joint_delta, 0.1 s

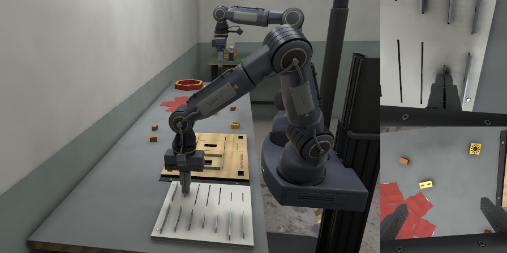R joints -14 1 -19 79 -20 97 -8, 373 -361 276, 0 0 -100, 0 100 0, 110. L joints 21 21 7 103 -27 54 -88, 429 343 17, 0 0 -100, 100 1 0, 1. Torso joints 457. Base. Camera 282 1065 512, 16 -91 -37, -99 -17 -3

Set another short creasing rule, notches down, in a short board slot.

L500498500501501502500499 B500500500
